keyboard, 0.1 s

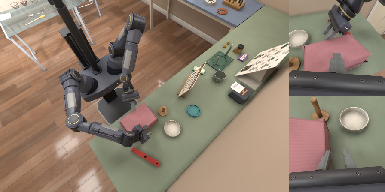R -22 939 222, 49 79 38, 61 0 -80, 32. L -113 848 345, 20 67 -72, -96 0 -27, 0. Base. Camera 1028, -5 88 47, 100 5 0

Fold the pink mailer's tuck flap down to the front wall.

L> a2 f11 w2 z2
